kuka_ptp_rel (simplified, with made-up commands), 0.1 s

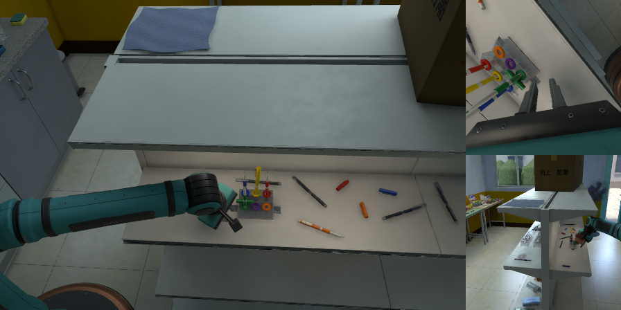R joints 12 -4 102 17 64 -134, 685 -73 53, 36 20 -91, -82 -40 -41, 24. Base. Camera 468 -587 923, 29 60 -74, 88 -47 -4

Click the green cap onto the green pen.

PTP_REL {A1 -2.27, A2 0.14, A3 -0.30, A4 -5.19, A5 -0.35, A6 -1.67}
